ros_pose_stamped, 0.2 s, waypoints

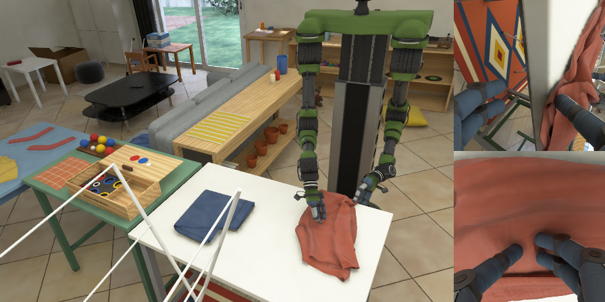R 642 64 804, 0 34 -94, -99 -15 -6, 12, tips 0 -16 145, 12 14 147, -12 14 146. L 428 164 767, 81 -26 -53, 51 -17 85, 53, tips 0 36 145, 12 -34 147, -12 -34 146. Base. Camera 1736 401 1852, -69 -50 -52, -54 84 -9
right_pose: {position: {x: 0.6420, y: 0.0644, z: 0.8036}, orientation: {x: -0.750, y: 0.638, z: 0.111, w: 0.134}}
right_gripper: {position: 0.0125}
right_thumb: {thumb_x: 0.0000, thumb_y: -0.0155, thumb_z: 0.1455}
right_index: {index_x: 0.0115, index_y: 0.0143, index_z: 0.1466}
right_middle: {middle_x: -0.0115, middle_y: 0.0139, middle_z: 0.1464}
left_pose: {position: {x: 0.4281, y: 0.1640, z: 0.7667}, orientation: {x: 0.709, y: 0.513, z: 0.285, w: 0.391}}
left_gripper: {position: 0.0526}
left_thumb: {thumb_x: 0.0000, thumb_y: 0.0358, thumb_z: 0.1454}
left_index: {index_x: 0.0115, index_y: -0.0341, index_z: 0.1466}
left_middle: {middle_x: -0.0115, middle_y: -0.0336, middle_z: 0.1463}
base: {forward: 0.0000, left: 0.0000, turn_left: 0.000}

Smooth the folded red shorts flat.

right_pose: {position: {x: 0.6394, y: 0.0637, z: 0.7964}, orientation: {x: -0.750, y: 0.639, z: 0.112, w: 0.132}}
right_gripper: {position: 0.0193}
right_thumb: {thumb_x: 0.0000, thumb_y: -0.0151, thumb_z: 0.1459}
right_index: {index_x: 0.0115, index_y: 0.0269, index_z: 0.1505}
right_middle: {middle_x: -0.0115, middle_y: 0.0142, middle_z: 0.1465}
left_pose: {position: {x: 0.4253, y: 0.1649, z: 0.7661}, orientation: {x: 0.709, y: 0.513, z: 0.284, w: 0.391}}
left_gripper: {position: 0.0508}
left_thumb: {thumb_x: 0.0000, thumb_y: 0.0345, thumb_z: 0.1454}
left_index: {index_x: 0.0115, index_y: -0.0339, index_z: 0.1465}
left_middle: {middle_x: -0.0115, middle_y: -0.0340, middle_z: 0.1462}
base: {forward: -0.0001, left: 0.0001, turn_left: 0.000}
